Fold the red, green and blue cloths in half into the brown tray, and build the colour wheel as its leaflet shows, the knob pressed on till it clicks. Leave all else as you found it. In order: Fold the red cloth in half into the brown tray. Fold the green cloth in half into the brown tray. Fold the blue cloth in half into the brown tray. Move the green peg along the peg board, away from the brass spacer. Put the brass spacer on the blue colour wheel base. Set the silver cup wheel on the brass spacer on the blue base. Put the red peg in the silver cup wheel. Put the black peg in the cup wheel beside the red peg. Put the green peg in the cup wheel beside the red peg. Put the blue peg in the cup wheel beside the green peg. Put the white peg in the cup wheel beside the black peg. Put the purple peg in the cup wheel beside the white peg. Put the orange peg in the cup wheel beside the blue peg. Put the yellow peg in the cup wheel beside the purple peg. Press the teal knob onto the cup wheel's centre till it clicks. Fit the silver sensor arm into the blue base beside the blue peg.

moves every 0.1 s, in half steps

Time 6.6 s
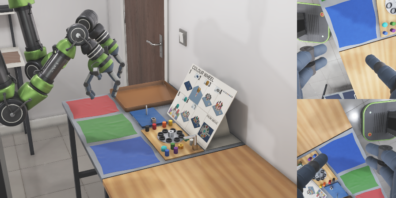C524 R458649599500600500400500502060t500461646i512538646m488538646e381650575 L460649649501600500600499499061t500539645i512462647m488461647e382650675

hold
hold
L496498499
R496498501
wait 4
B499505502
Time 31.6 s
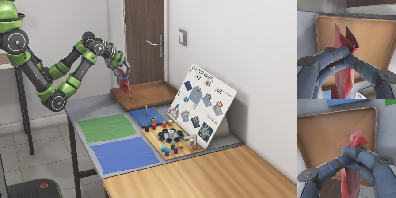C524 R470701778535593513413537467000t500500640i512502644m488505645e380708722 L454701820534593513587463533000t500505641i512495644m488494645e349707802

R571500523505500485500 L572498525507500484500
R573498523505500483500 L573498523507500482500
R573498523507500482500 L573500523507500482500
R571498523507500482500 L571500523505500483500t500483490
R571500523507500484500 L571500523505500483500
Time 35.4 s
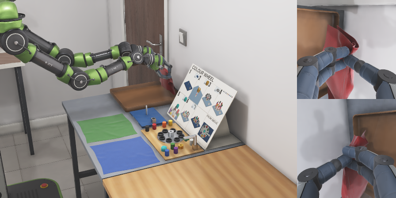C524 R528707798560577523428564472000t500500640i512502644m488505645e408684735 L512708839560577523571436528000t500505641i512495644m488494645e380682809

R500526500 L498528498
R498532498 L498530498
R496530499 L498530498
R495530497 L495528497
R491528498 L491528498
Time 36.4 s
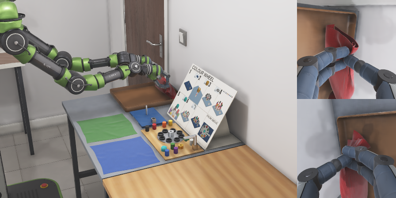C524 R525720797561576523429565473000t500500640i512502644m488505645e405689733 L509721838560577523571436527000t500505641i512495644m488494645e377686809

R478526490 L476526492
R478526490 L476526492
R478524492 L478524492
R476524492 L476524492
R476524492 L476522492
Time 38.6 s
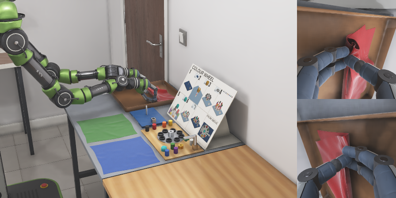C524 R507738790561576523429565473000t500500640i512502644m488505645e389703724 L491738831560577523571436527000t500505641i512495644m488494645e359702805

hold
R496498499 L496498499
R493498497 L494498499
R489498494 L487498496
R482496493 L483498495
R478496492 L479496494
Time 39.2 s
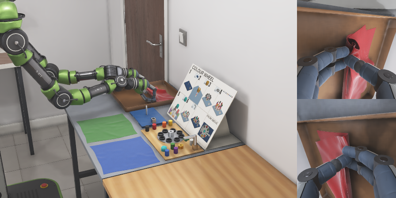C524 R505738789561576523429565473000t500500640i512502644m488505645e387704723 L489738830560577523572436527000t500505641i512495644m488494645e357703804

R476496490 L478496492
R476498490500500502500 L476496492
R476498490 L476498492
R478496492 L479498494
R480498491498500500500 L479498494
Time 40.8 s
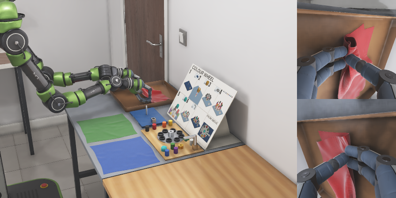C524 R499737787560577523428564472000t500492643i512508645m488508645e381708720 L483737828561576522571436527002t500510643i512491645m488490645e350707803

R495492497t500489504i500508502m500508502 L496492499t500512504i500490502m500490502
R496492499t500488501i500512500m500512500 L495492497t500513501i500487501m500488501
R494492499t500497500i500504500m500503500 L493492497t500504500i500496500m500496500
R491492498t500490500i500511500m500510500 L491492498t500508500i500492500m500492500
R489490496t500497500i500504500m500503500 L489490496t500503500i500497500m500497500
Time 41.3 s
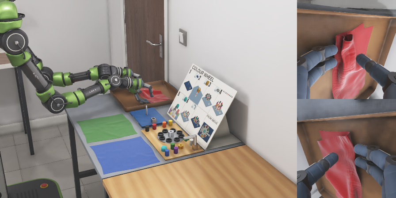C524 R498735786560577523428564472028t500476646i512522647m488522647e381708719 L482735828561576522571435527031t500525646i512477647m488477646e349707803

R489490496t500493500i500507500m500507500 L489492496t500505500i500495500m500495500
R489490496t500497500i500503500m500503500 L489492496i500496500m500496500
R487490494t500495500i500505500m500505500 L487490496500500502500t500503500i500496500m500496500
R482488493500498502500 L482486493t500503500i500496500m500496500
R476482492499498504500t500495500i500505500m500505500 L476482490499500504500t500504500i500496500m500496500
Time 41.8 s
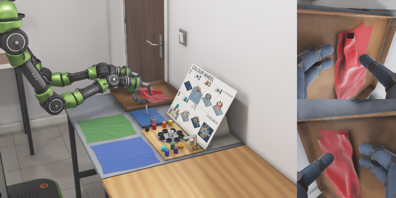C524 R495734785560577523428564472039t500471646i512528647m488527647e379709718 L479734827560577522572436527041t500529646i512472647m488472647e347708803

R470476489499500504500t500497500 L470476489t500504500i500496500m500496500
R465472488497500507500t500495500i500505500m500505500 L465472488497500507500t500504500i500496500m500496500
R461470487497500507500t500497500 L461470489497500507500t500504500i500496500m500496500
R461466489496500511500t500497500i500504500m500504500 L461466487496500511500
R461466489496500513500t500497500i500503500m500503500 L461466487496500513500t500503500i500497500m500497500
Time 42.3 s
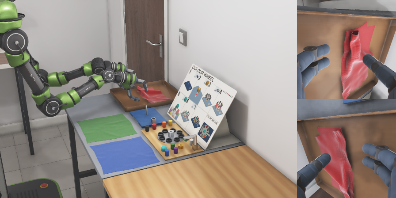C524 R487727782555581521425559471051t500466646i512533647m488533647e375711716 L471727824556581520575441529052t500535646i512466647m488466647e343710802

R463464489494500513500 L463464489494500513500
R463466489494500513500t500497500i500503500m500503500 L464464490495500515500t500502500i500498500m500498500
R463464489494500513500i500502500 L464464490495500515500
R464464490495500515500t500498500i500502500 L464464490495500515500t500502500i500498500m500498500
R468464490495500515500 L466464490494500513500
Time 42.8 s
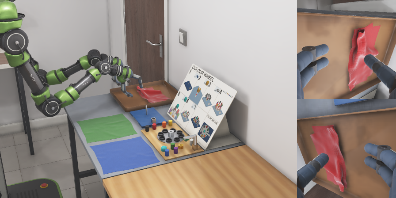C524 R479720780546587518419550469057t500462646i512536647m488536647e374711716 L463720822547587517581450531057t500537645i512464647m488464646e342710802

R470466491494500513500t500498500i500502500m500502500 L470466491496500513500t500502500i500498500m500498500
R474470493496500511500t500499500 L475470495496500511500
R479476496498500509500 L479476496498500509500
R485482497 L485484497497500507500
R489488498499500504500 L489488498
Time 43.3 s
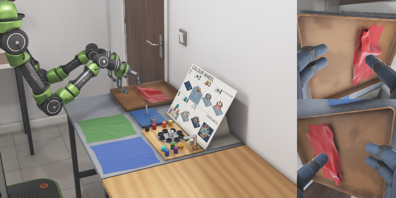C524 R475715779540590516416543468059t500461646i512538647m488538647e375710717 L459715821540590515584457532059t500539645i512462647m488462646e343710802

hold
hold
hold
L498500498
R498508498e502510502 L498510498e502510500
R498524498e502526502 L498526498e502526500
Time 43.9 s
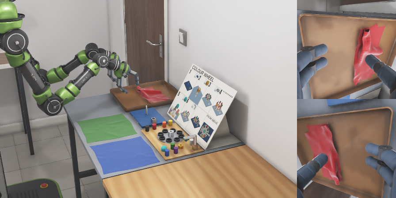C524 R474715779539591516415542467059t500461646i512538647m488538647e376710718 L458715820540591514585457532059t500539645i512462647m488462646e344710802

R498542498e500542500 L498542500e502542500
R500550500e502550502 L498548500e502548500
R500544500e502546502 L498544500e504546501
R498528500e502532502 L498528498e504532499
hold
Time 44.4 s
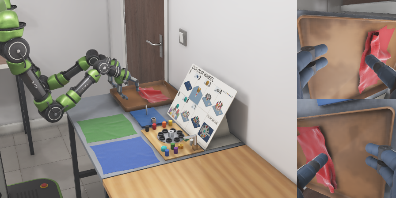C524 R475724779539591516415542467059t500461646i512538647m488538647e376720718 L458724821540591514585458532059t500539645i512462647m488462646e344719802

hold
hold
R502500500m500499500 L500500502
R507500503 L505500503498500502500t500499500i500501500m500501500
R513498506t500504499i500497500m500497500 L511498506499500504500
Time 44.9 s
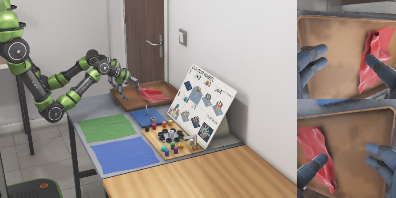C524 R475724779539591516415542467059t500461646i512538647m488538647e376720718 L458724821540591514585458532059t500539645i512462647m488462646e344720802

R520498510t500503500m500497500 L516498507497500507500m500501500
R529498515500502500500t500506499i500496499m500496499 L523498512498498511500t500496500i500503500m500503500
R538498517t500513498i500490499m500490499 L529498515496498513500t500497500m500503500
R544500520502504500500t500504500i500495500m500495500 L534498518495498515500t500494499i500505499m500505499
R551500523t500504501i500496501m500496501 L536500518493498516500t500497500i500503500m500503500
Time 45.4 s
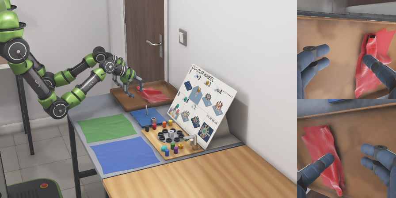C524 R483725783539591515415542469041t500471645i512530646m488529646e382717721 L465725824531594512588467535051t500534645i512466646m488466646e353715804

R551500525t500500501i500497501m500497501 L536500520493498516500t500496500i500503500m500503500
R553498525502502500500t500505499i500496499m500496499 L536498518495498515500t500492499i500507500m500506500
R553500525502504500500t500503500i500497500m500497500 L536498518495498515500t500498500i500501500m500501500
R553500525t500504500i500495500m500495500 L536500518495498517500t500493499i500505499m500505499
R554502527t500503501 L536502518495498517500t500502501i500501500m500501500
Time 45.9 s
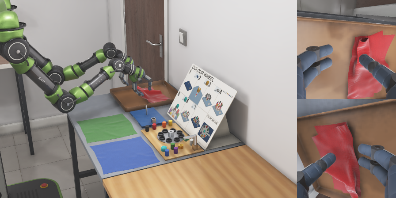C524 R495725788539591515414542471034t500475645i512526646m488525647e390711727 L473725828518598507591480537039t500528645i512471646m488471646e365707807

R554502527502502500500t500504500i500496500m500495500 L536502518493498516500t500500501i500502500m500502500
R554502527t500504500i500495500m500495500 L535502516493498516500t500499500i500502500m500501500
R556502526502502500500t500505500i500495500m500495500 L534502516495498515500t500499500i500501500m500502500
R558504528i500495500m500495500 L534506516496500513500t500496499i500502500
R560506527t500504500i500495500m500495500 L536512518496500513500t500500501
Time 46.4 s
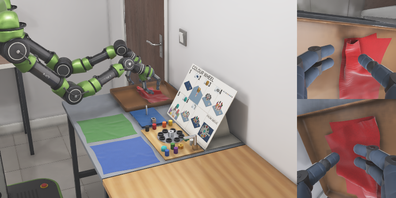C524 R507726794539591516413542472022t500480645i512520647m488519647e400703733 L480726831508600504592492539037t500527645i512473646m488473646e377696810

R560510527t500505500i500495500m500495500 L535518516494500511500t500498500
R558512528t500505500i500495500m500495500 L531522515494500511500t500501501m500501501
R547518524t500505500i500495500m500495500 L522526510496500509500
R534520518t500505500i500495500m500495500 L511530506497500507500t500501500
R523524512t500505500i500495500m500495500 L504532501
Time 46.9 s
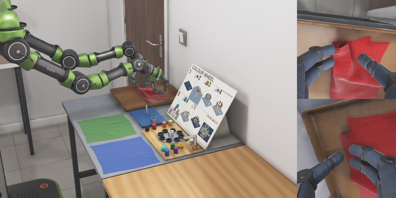C524 R519731801539591516413542472007t500488645i512512647m488511647e409691738 L486733834499600499592502539036t500527646i512474646m488474647e385685813

R514524508t500505500i500495500m500495500 L500532500
R507520505t500505500i500495500m500495500 L498526500
R503514504t500505500i500495500m500495500 L498518500
Rt500503499i500498499m500497499
Rt500509496i500492497m500492497 L498502498
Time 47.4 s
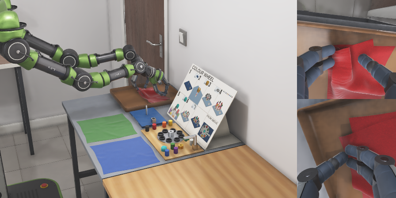C524 R521734802539591516414542472000t500494645i512506646m488505646e412687740 L487738835499600499592502539036t500527646i512474646m488474647e385684813

R496500499t500517490i500486493m500486493
Rt500524485i500480490m500480489
Rt500517490i500486493m500486493
Rt500510495i500492496m500491496
Rt500502499i500498499m500497499 L496500501
Rt500497502i500502501m500502501 L496502501
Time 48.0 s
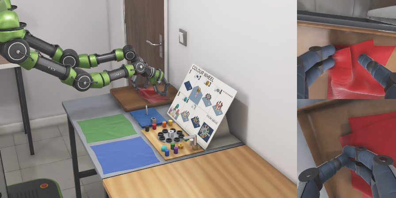C524 R521735802539591516414542472000t500498643i512503645m488503646e411688740 L487738835499600499592502539036t500527646i512474646m488474647e385684813

Rt500497501i500502501 L496504499
L498504498
L498504498
hold
L498502498
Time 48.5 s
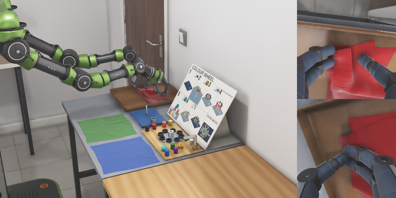C524 R521735802539591516414542472000t500496644i512505646m488504646e411688740 L487739834499600499592502539036t500527646i512474646m488474647e385685813

L496502499
L496504499
L498504500
L498504500
hold
L496506499
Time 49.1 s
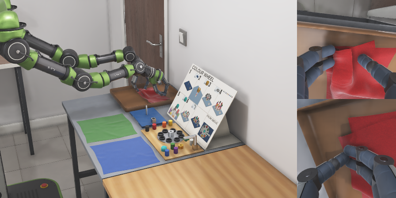C524 R521735802539591516414542472000t500496644i512505646m488504646e411688740 L487740835499600500592501539035t500526645i512474646m488474647e385685813

Ri500499500
hold
Rt500501500m500499500
Lt500502501
Lt500504501i500498501m500498500
L498504500
Lt500507500i500496500m500495499
L500504502t500507501
L500504502t500508501i500496500m500496500
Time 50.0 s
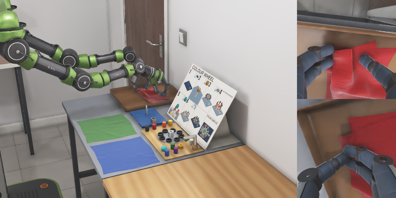C524 R521735802539591516414542472000t500496644i512504646m488504646e412688740 L487740835499600500592501539041t500529645i512472646m488471646e386684813

L502504502t500508500i500495500m500497500
L502504502t500510500i500495500m500496500
L502502502t500509500m500497500
Rt500501500m500499499 L502502502t500509500i500496500m500496500
L500502502
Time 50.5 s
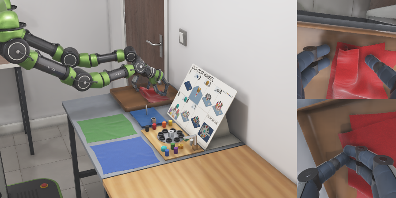C524 R521735802539591516414542472000t500496644i512504646m488504646e412688740 L488740835499600500592501539055t500538645i512466646m488466646e387682813

L500502502t500506500i500496500m500496500
L500502502
L500502502t500505500i500496500m500496500
L502502502t500504501
L502502502t500504501i500496500m500495500
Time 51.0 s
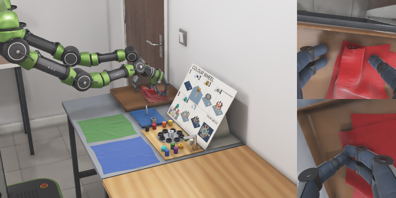C524 R521735802539591516414542472000t500496644i512504646m488504646e411688740 L489740836499600500592501539067t500545645i512461646m488461646e388680814

L500502502
L500504502t500504500i500496500m500495500
L500504502t500503500
L500502502t500504500i500495500m500496500
L500502502
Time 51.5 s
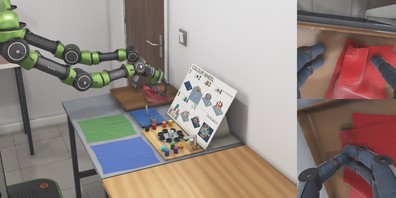C524 R521735802539591516414542472000t500496644i512504646m488504646e411688740 L491740836499600500592501539075t500548645i512457646m488456646e390677814

hold
L498502500t500501500i500499500
hold
R498498498 Lt500499500
hold
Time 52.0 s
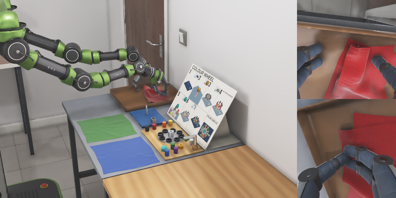C524 R521735802539591516414542472000t500496644i512504646m488504646e411688740 L492740836499600500592501539078t500550645i512454646m488454646e390676814

Lt500498500
hold
L489502496
L483502495t500498501
L480502493t500497501
L478502492
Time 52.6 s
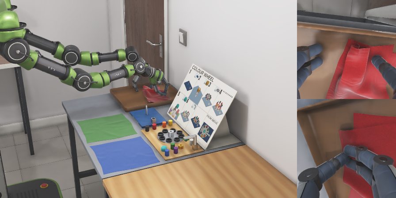C524 R521735802539591516414542472000t500496644i512504646m488504646e411688740 L490740836500600500592500539077t500549646i512454646m488454646e389679814

L478502492
L478502492t500497500
L480504493
L480504493t500497500
Rt500500499 L480504491
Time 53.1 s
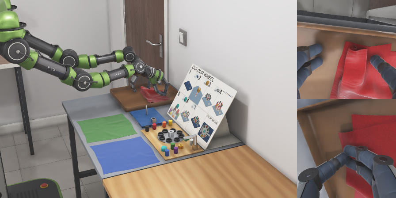C524 R521735802539591516414542472000t500496644i512504646m488504646e412688740 L487740835500600500592500539076t500547646i512454646m488454646e385685813

L480502491
L480502491
L480502493
Rt500500501 L480504493
L480504491
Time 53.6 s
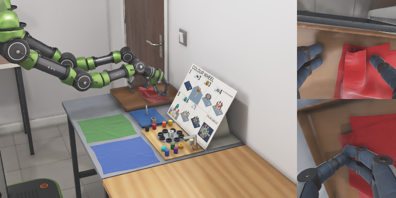C524 R521735802539591516414542472000t500496644i512504646m488504646e412688740 L484740833500600500592500539075t500547646i512454646m488454646e382689812

Rt500501500 L482502491t500499500
L482502491
L487502494
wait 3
L498498498
L496496499i500501500m500501500
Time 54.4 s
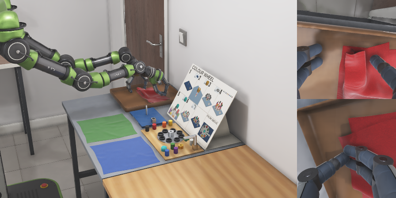C524 R521735802539591516414542472000t500496644i512504646m488504646e412688740 L481740832499600500592501539075t500547646i512454646m488454646e380692811

L496492499t500496500i500504500m500504500
L498484498500500502500t500497500m500503500
L500478498500500502500t500494499i500505500m500505500
L502472498498500502500t500497500
L502474500498500502500t500495500i500504500m500504500
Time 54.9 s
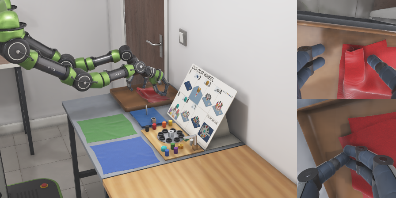C524 R521735802539591516414542472000t500496644i512504646m488504646e411688740 L481737832498600499592502539065t500541645i512459646m488459646e381691811

L502476502t500489499i500509500m500510500
L504482501500500502500t500498500i500501500m500501500
L506484501t500491499i500508500m500508500
L509486502t500499501i500503500m500503500
L509488502t500494500i500505500m500505500
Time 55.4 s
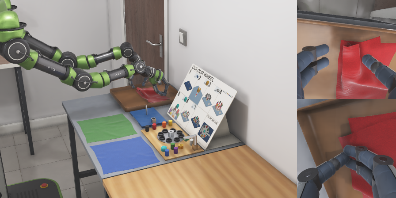C524 R521735802539591516414542472000t500496644i512504646m488504646e411688740 L483733833496600499592504539049t500533645i512466647m488466646e383688812

L509490504t500498500
L511494504t500495499i500504499m500504499
L513494504t500487497i500511498m500511498
L515498503t500496500i500505500m500504500
L513504504t500498501i500504501m500503501
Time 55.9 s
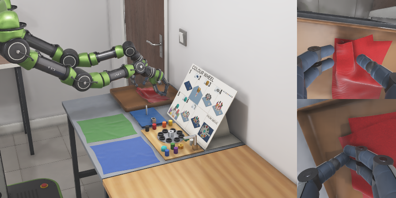C524 R521735802539591516414542472000t500496644i512504646m488504646e411688740 L486732833496600499592504539031t500523644i512474645m488475645e386683813

L511510504t500501501i500500501
L506518501t500494499i500505499m500505499
L502520500t500500501i500502500m500502500
L498520500t500497499i500504499m500503499
L496518501t500504501i500499501m500500501
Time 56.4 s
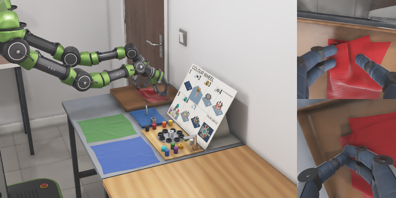C524 R521735802539591516414542472000t500496644i512504646m488504646e411688740 L488735834496600499592504539029t500522645i512477646m488476646e388681813

L496514499
L498508498t500503501
hold
hold
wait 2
L496500499
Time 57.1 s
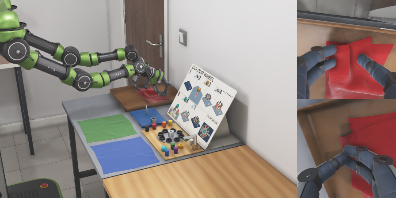C524 R521735802539591516414542472000t500496644i512504646m488504646e411688740 L488738834496600499592504539032t500525645i512476647m488476647e388681813

L496504499
L496506499
L496506501
L496506501
L496506499
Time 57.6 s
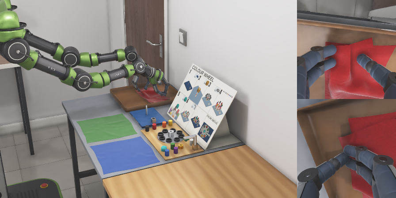C524 R521735802539591516414542472000t500496644i512504646m488504646e411688740 L488739834497600499592504539032t500525645i512476647m488476647e388681813

L496506499
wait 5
Li500501500
Lt500501501
hold
hold
Lt500504501i500498500m500498500
L498504500
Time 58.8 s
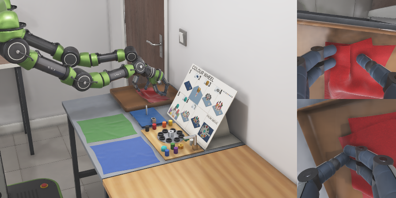C524 R521735802539591516414542472000t500496644i512504646m488504646e412688740 L488740834497600499592503539032t500525645i512476647m488476647e388681813

Lt500507501i500495500m500496500
L500506500t500507501i500495500
L500506500t500509500i500495500m500496500
L500504502t500509500i500497500m500497500
L500506502t500511500i500497500m500496500
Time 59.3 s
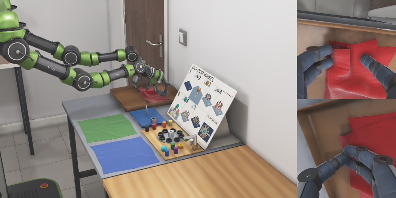C524 R521735802539591516414542472000t500496644i512504646m488504646e412688740 L489740834497600499592503539043t500531645i512470647m488471647e388679813

L500504502
L500504500t500509500i500496500m500495500
L500506500
L500504500t500508500i500496500m500495500
L498504500t500506501i500497500m500497500
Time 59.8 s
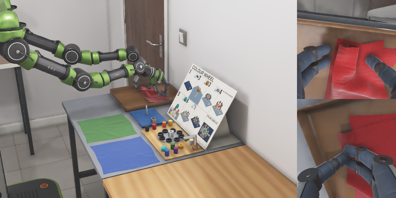C524 R521735802539591516414542472000t500496644i512504646m488504646e412688740 L490740835497600499592503539056t500540645i512466647m488466647e390677814

L498504500t500507501i500496500m500496500
L498506502t500505501
L498506502t500505500i500495500m500496500
L498506502
L498506500t500505500i500495500m500496500
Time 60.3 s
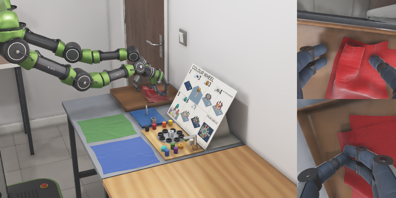C524 R521735802539591516414542472000t500496644i512504646m488504646e412688740 L491740835498600500592502539067t500545645i512461647m488461647e391675814

L498504500i500497500
Lt500502501m500497500
hold
Lt500500501m500499500
Lt500499500
Lt500498500
L492506499
L489504498t500498500
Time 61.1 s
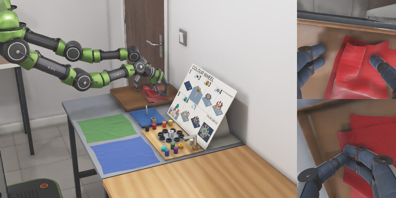C524 R521735802539591516414542472000t500496644i512504646m488504646e412688740 L492740836498600500592502539071t500546645i512458647m488458647e392673814

L485504497t500497500
L481502495
L479502494t500496500
L479502494
L479502494
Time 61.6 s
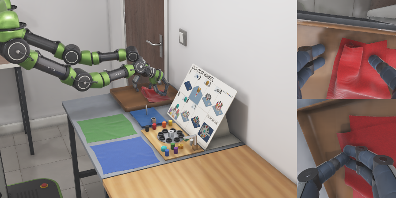C524 R521735802539591516414542472000t500496644i512504646m488504646e411688740 L490740835497600499592503539068t500544645i512458647m488458647e389678814

L479502494t500497501
L480502493
L481502495
L481504495
L481504495t500499500
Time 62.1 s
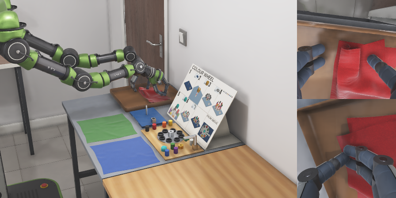C524 R521735802539591516414542472000t500496644i512504646m488504646e411688740 L486739834497600499592503539067t500542646i512458647m488458647e386684813

L480504493
L480504493
L480504493
L483504495t500499500
hold
